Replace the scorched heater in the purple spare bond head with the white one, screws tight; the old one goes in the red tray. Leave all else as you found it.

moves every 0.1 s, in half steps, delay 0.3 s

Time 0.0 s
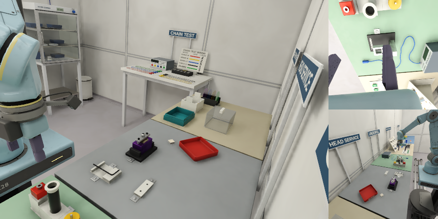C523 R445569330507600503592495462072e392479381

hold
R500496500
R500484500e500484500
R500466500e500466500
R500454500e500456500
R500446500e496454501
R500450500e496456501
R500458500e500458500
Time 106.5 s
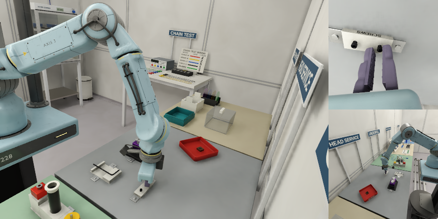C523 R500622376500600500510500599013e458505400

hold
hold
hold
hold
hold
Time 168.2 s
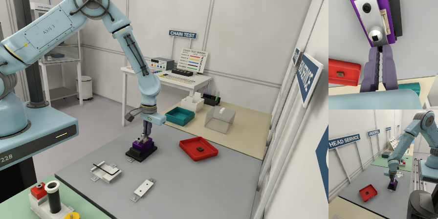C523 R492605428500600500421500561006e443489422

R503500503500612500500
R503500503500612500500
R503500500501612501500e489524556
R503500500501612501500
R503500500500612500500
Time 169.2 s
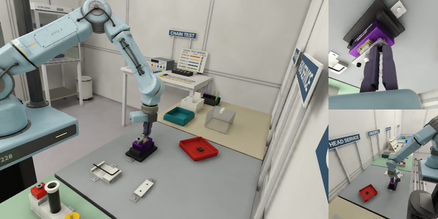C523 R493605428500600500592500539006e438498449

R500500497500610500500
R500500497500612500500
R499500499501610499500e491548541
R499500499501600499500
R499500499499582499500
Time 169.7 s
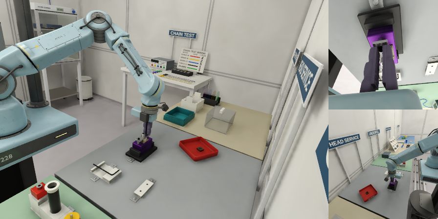C523 R493605427499600500581500441006e435508460

R499500499499556499500
R500500500500526500500
hold
hold
R500500500500498500510
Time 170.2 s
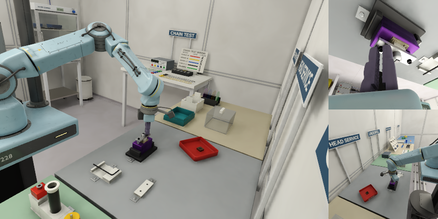C523 R493605426500600500521500402006e433518468

R500500500500498500506
R500500500
hold
R500498500
R500492500
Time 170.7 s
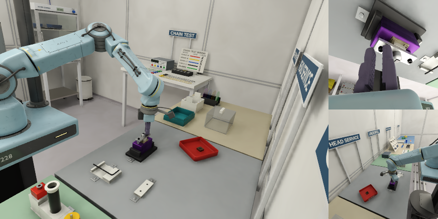C523 R493605426500600500520500402012e433518468

R499484499500500500500
R496474493500502500500
R492470483504506499514
R478470464521514497500
R463474445540526496500
R452480427547534495500
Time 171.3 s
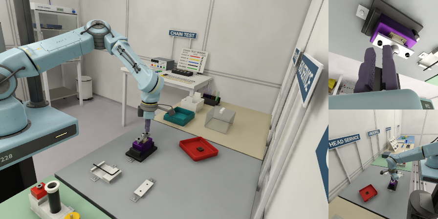C523 R493601426500600500518500402013e432516468

R446486417546538494500e540442396
R443500414537540493500
R443516408529540496500
R443538408521538500500
R443554408517538501500
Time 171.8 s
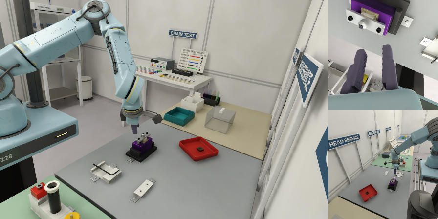C523 R483596411508595531495531405026e439500448

R445568410511536503500e567554404
R449572414508532506500e562568408
R460560436506524503500e546558426
R474538459504516502500
R487518482
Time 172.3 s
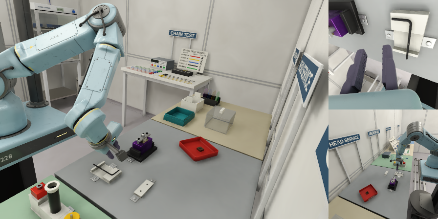C523 R466609384524587543461549422026e454504421

hold
hold
hold
R498502504499500501487
R497508514500498500500
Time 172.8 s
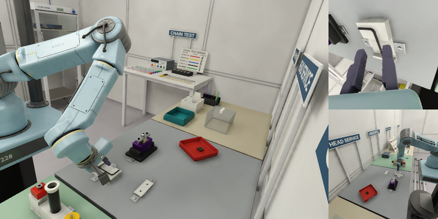C523 R461616376527586542453551428026e461513409

R493514525500496500500
R490518531500494500500
R490516528500494500500
R495514518500496500500
R499514511
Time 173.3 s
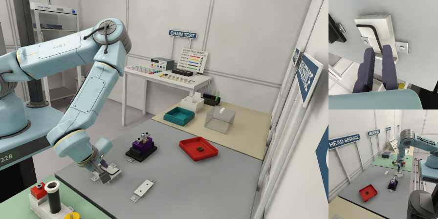C523 R460618379527586543454550427013e461514411

R504514510
R504510507
R501506504
hold
R500502500
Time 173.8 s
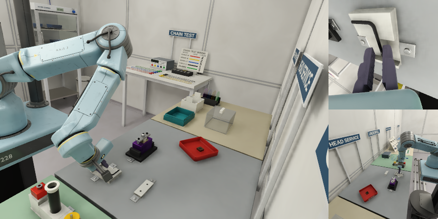C523 R460622384525587543456550425013e462517414

R501502499500500500487
hold
hold
hold
hold
